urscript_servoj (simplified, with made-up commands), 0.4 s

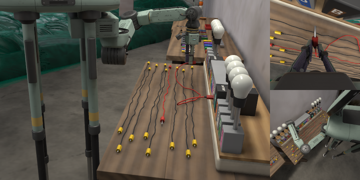R joints -69 104 74 112 -109 -99 -37, 652 81 128, 0 0 -100, -15 -99 0, 16. Torso joints 591. Base. Camera -55 -1389 588, 25 90 -37, 97 -26 2
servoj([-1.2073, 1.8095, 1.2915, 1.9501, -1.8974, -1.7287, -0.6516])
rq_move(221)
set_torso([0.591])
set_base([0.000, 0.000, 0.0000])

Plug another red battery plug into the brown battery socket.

servoj([-1.1274, 1.7634, 1.3188, 1.9613, -1.8448, -1.7228, -0.4857])
rq_move(255)
